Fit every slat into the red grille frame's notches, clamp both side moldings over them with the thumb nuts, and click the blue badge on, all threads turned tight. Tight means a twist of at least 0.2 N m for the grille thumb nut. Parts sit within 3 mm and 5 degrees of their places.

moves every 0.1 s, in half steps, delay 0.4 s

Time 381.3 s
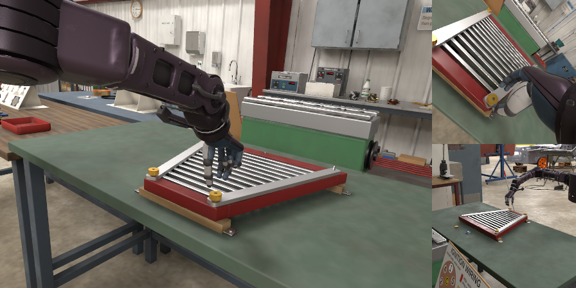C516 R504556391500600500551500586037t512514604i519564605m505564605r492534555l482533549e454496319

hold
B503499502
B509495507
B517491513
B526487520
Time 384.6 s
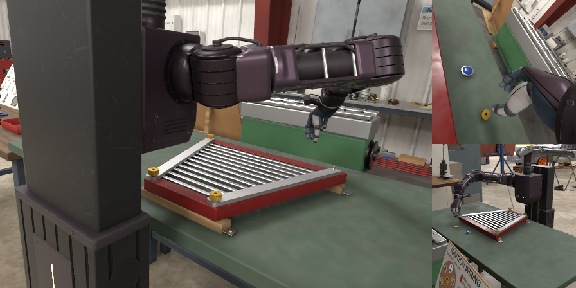C516 R583555487500600500501500600037t512514604i519564605m505564605r492534555l482533549e576495400

R511500491500490500500
R522504486500484500500
R529512483501480498500
R523528484501484498500
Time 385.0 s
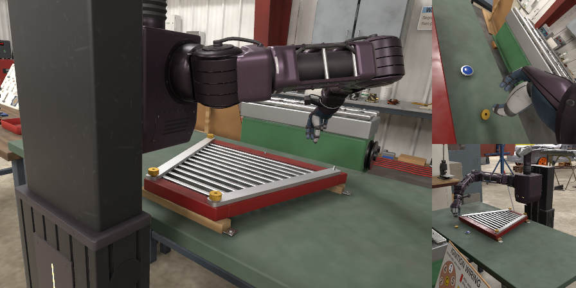C516 R583555487500600500500500600037t512514604i519564605m505564605r492534555l482533549e576495400

R514544490500490500500
R505554496
R500554500500498500500
R498546499
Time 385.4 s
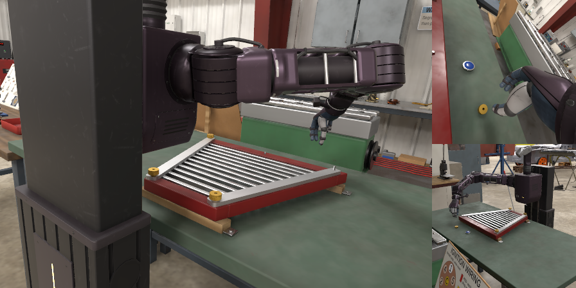C516 R588556485500600500490500600037t512514604i519564605m505564605r492534555l482533549e577499398

R497534498
R496518499
hold
R497498500
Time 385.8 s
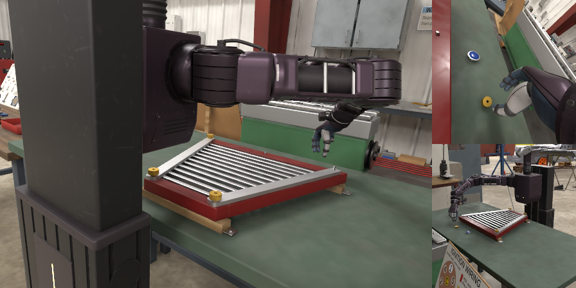C516 R590566483500600500485500599037t512514604i519564605m505564605r492534555l482533549e577506399

hold
hold
R498508499e499496502
R496518499e499506504
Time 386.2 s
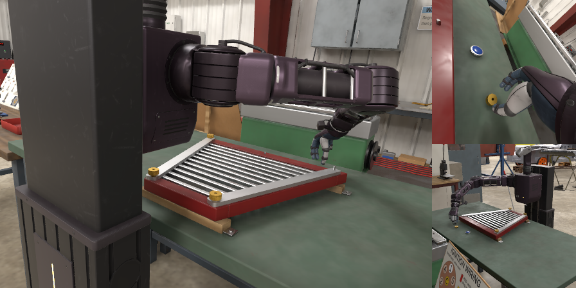C516 R590571483500600500485500599037t512514604i519564605m505564605r492534555l482533549e577508400

R496528499e498510503
R496532499e498516503
R498528499
R497524500
R497512500
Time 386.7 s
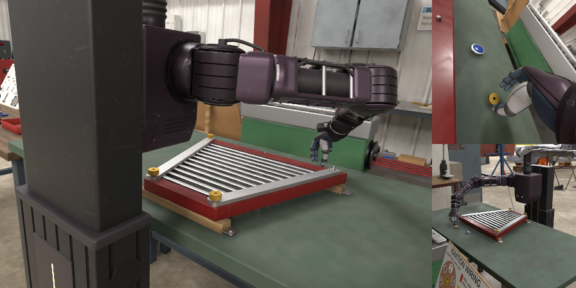C516 R590574483500600500485500599037t512514604i519564605m505564605r492534555l482533549e577508400

hold
hold
hold
R498498499t500505500i500495500m500495500
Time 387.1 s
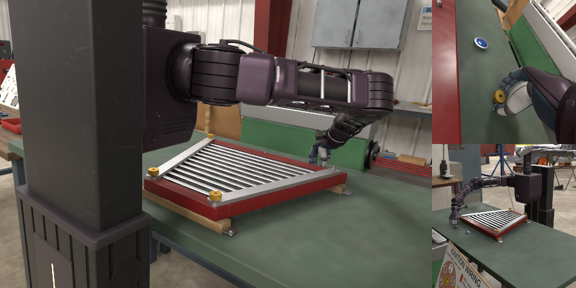C516 R590579483500600500485500599037t512514604i519564605m505564605r492534555l482533549e577512402

hold
Ri500495500m500495500
Rt500504500i500494500m500495500
Rt500504500i500494500m500495500
Rt500504500i500494500m500495500
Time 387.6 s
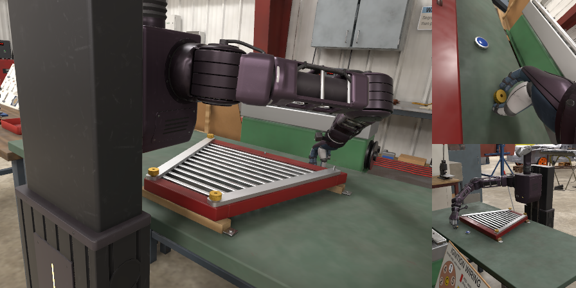C516 R590580483500600500485500599033t512516604i519562606m505562605r492534555l482533549e577512402

Rt500504500i500494500m500495500
Rt500499500i500499500m500495500
Rt501504499i500497499m500499499
Rt501509498i500496498m500498498r500500498l501500499
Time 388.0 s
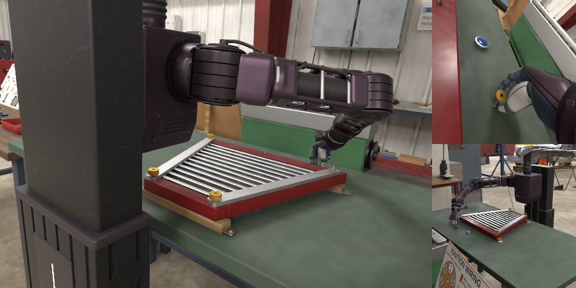C516 R590580483500600500485500599022t512521604i520555606m505556605r492534555l482533549e577512402

Rt501513497i499495498m500497498l501500498
Rr500500497
Ri499494498m500495498l500500498
R497494500r500500498l500500498
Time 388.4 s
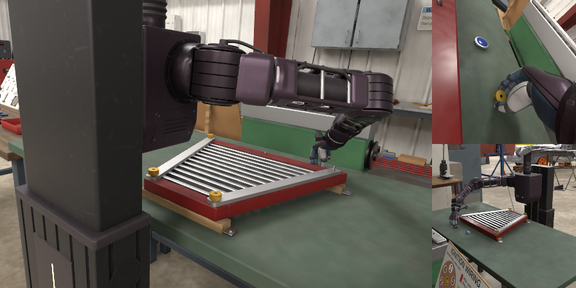C516 R590580483500600500485500599020t512520605i520553606m505553605r492534555l482533549e577512402

R497484500t501511497r500500498
R497470500r500500498l500500498
R497448498t501512497r500500498
R497422498r500500498l500501498
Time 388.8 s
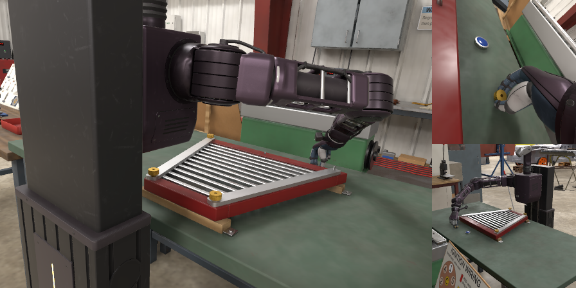C516 R590580483500600500485500599019t512522604i520553605m505554605r492534553l482533547e576512402

R497406483500494500500r500500498
R496408461500482500500
R494430435500472500500e507476441
R496458419500464500500r500501499l500501499e504488435
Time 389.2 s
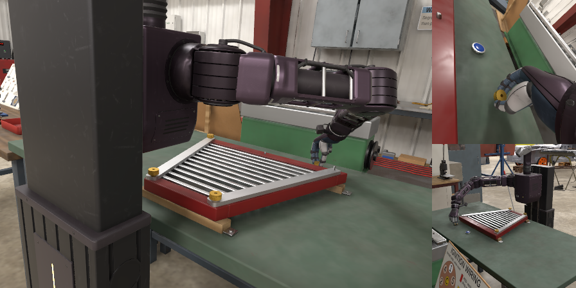C516 R590572483500600500486500599018t512522604i520553605m506554605r492534550l482533545e577509400

R494480411500460500500
R494494411499460502500
R493500415497462500500
R495504426497466500500t502512497r499501499
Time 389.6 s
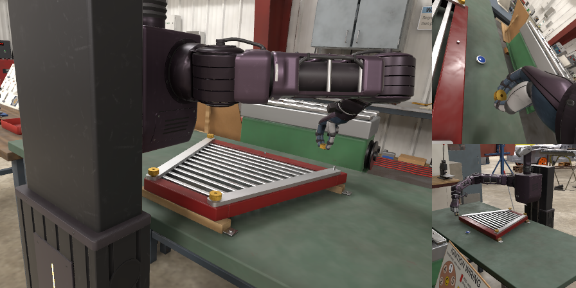C516 R589556474500600501472500596018t512522604i520553605m506554605r492534549l482534544e578502392

R496510443499474502500
R496518463499482502500
R497518481
R497510493500496500500
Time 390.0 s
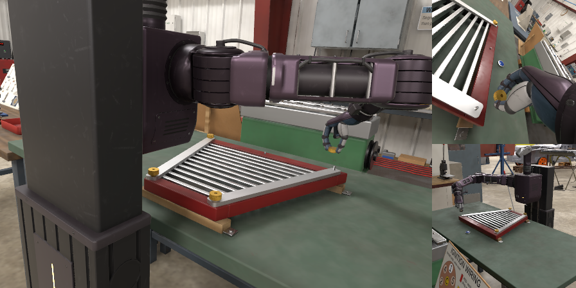C516 R589555456501600500448500585018t512522604i520553605m506554605r492534548l482535543e578503378

hold
hold
hold
R497502500
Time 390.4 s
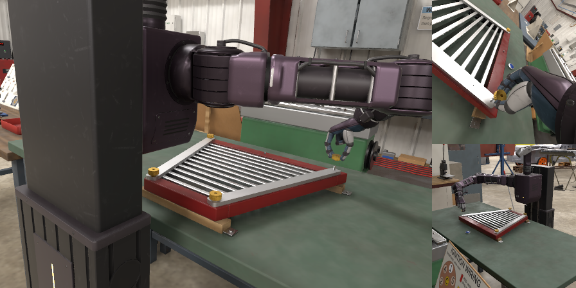C516 R589558449500600500439500579018t513522604i520553605m506554605r491535547l482535543e578505374

R497506500
R496510499
R496510499
R497510500
R497510500
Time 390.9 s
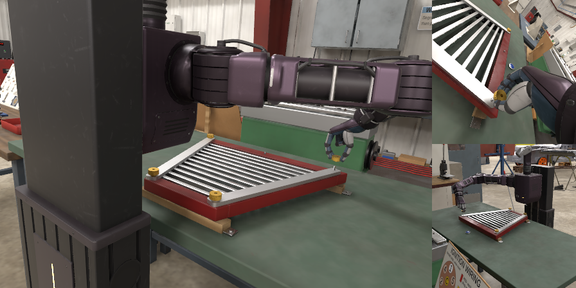C516 R589558449500600500438500579018t513522604i520553605m506554605r491535547l482535543e578505374

R497508500
R497506500
R498506499
R498508499
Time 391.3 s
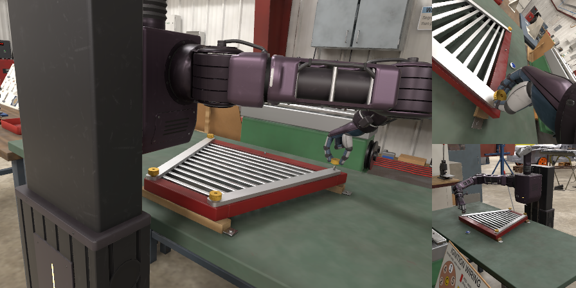C516 R588561449500600500438500579018t513522604i520553605m506554605r491535547l482535543e578506374

R497508500
R497508500
hold
hold
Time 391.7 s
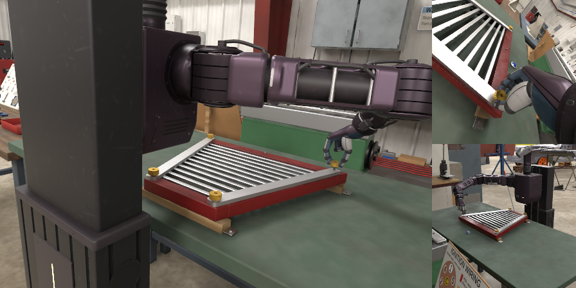C516 R588562449500600500438500579018t513522604i520553605m506554605r491535547l482535543e578507374

Rt501511497r500501500
Rt500505499i499497499m500497499
Rt500499500i500501500m500501500r500499500
Rt500498500i500502500m500502500r500499500
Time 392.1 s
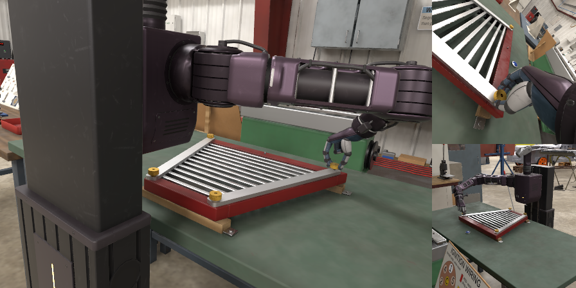C516 R588564449500600500438500579020t513522604i520554605m506554605r491536547l482535543e578508374

Rt500496500i500504500m500504500
hold
Rt500498500i500504500m500503500
Ri500503500m500502500r500500502l500500502
Rr500499505l500498504
R490500486m500501500l500499503
R482500463l501498504e494494459
R503498475r500500502l501499503e498492482
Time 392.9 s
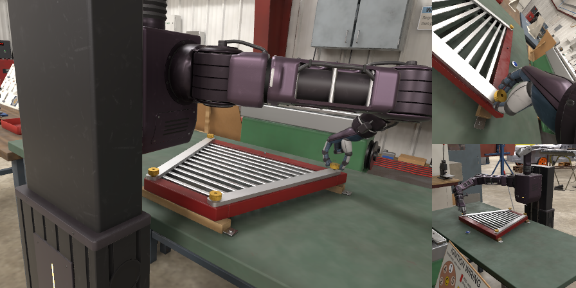C516 R588564449500600500438500579027t513518604i520558605m506558605r491535547l482535543e578507374

R545498519r500500502
R544498553
R506502555m498492498r500500502l500500501
R461502524
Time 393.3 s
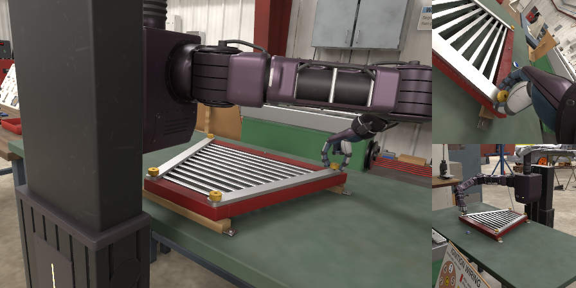C516 R587564446500600500438500579030t512518604i520560605m506562605r491534552l482534547e577507370

R438498484m500499500
R454494454m500501501
R485496441t508506500
R529498472t505506500
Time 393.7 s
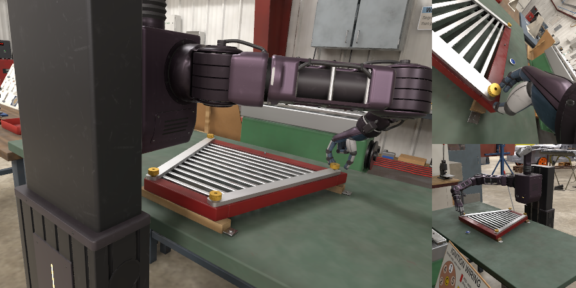C516 R592564453499600500438500579030t512518604i520561605m506560605r492534554l482533549e578507379

R566500521t501502500e509500550
R550500554
R506502555m499492498
R460502523m500498499
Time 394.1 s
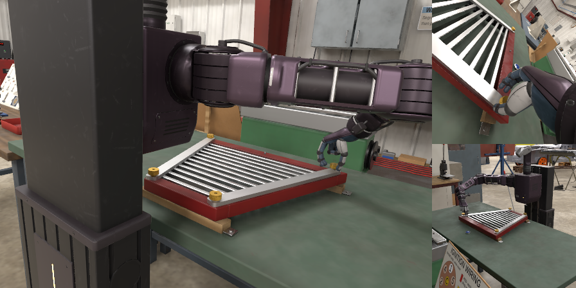C516 R585564446500600501438500579031t512517604i520560605m505560605r492534555l482533550e577507369

R438498484
R454496454
R485498441t508505500
R528498471t505506500
